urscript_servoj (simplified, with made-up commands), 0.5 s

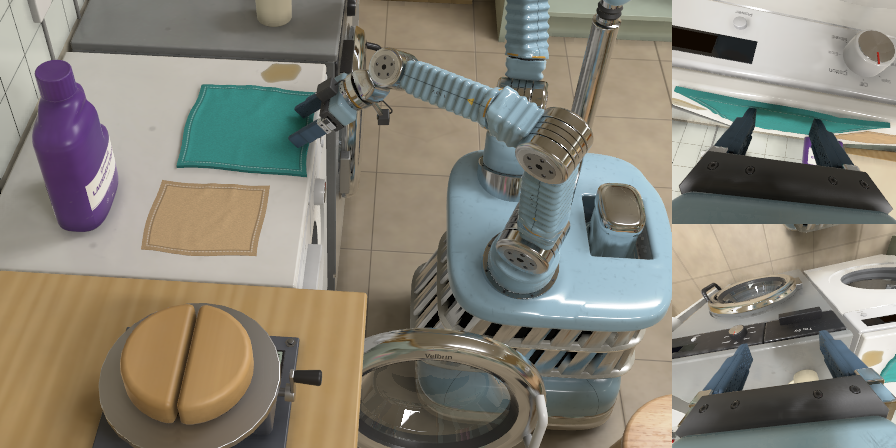R joints -79 -12 -46 80 -35 103 21, 388 -283 943, 26 0 -97, 0 100 0, 94. L joints -26 -1 6 108 -54 46 51, 521 122 871, 77 -2 -64, 3 100 0, 75. Torso joints 244. Camera 354 1436 2011, 5 -68 -73, -100 -8 0
right: servoj([-1.3781, -0.2169, -0.8049, 1.3976, -0.6090, 1.8046, 0.3634])
right: rq_move(0)
left: servoj([-0.4540, -0.0229, 0.1124, 1.8916, -0.9389, 0.7996, 0.8953])
left: rq_move(52)
set_torso([0.244])

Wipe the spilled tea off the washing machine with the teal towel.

right: servoj([-1.3782, -0.2150, -0.8070, 1.3957, -0.6078, 1.8044, 0.3617])
left: servoj([-0.4549, -0.0184, 0.1142, 1.8964, -0.9442, 0.7999, 0.9046])
left: rq_move(127)
